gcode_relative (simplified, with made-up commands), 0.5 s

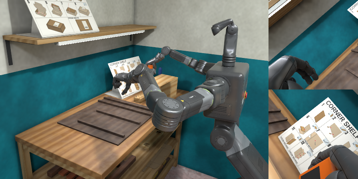R 637 -373 192, 7 0 -100, 94 35 7, 35, tips 1 22 122, 22 68 125, 6 75 126, -13 68 122, -28 68 109. L 496 270 272, 41 -11 -91, -88 23 -42, 38, tips 15 -20 124, 24 -73 125, 6 -73 125, -10 -40 66, -21 -39 60. Base. Camera -141 1244 689, 46 -82 -34, -86 -50 3

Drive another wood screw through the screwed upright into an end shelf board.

T1 G91 G1 X-5.0 Y-6.7 Z97.4 A0.0 B0.0 C0.0 S20.0
T2 G91 G1 X0.0 Y-0.2 Z0.0 A0.0 B0.0 C0.0 S38.4
